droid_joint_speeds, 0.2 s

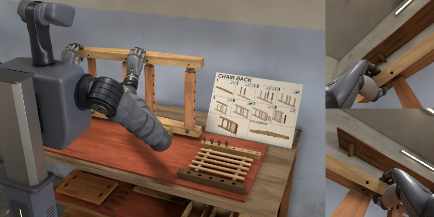R joints 36 21 -50 102 -83 -43 105, 638 -42 384, 98 19 0, 0 0 100, 31, tips 15 22 124, 21 68 126, 4 69 126, -12 70 122, -27 70 109. L joints 62 58 -88 108 -70 -75 127, 626 261 372, 100 2 2, 2 -1 -100, 31, tips 16 -22 124, 21 -68 126, 4 -68 126, -13 -68 122, -27 -68 109. Torso joints 686. Base. Camera -985 -917 1000, 82 38 -43, 41 -91 -1

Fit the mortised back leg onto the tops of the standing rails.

[0.00, 0.00, 0.00, 0.01, 0.00, 0.00, -0.01, 0.83, 0.000, 0.000, 0.000, -0.001, -0.007, -0.005, 0.004, -0.007, -0.006, 0.000, 0.000, 0.000, 0.000, 0.000, 0.000, 0.00, 0.01, 0.00, 0.01, 0.00, 0.00, 0.00, 0.84, 0.000, 0.000, 0.000, 0.000, 0.000, 0.000, 0.000, 0.000, 0.000, 0.000, 0.000, 0.000, 0.000, 0.000, 0.000, -0.001, 0.000, 0.000, 0.00]
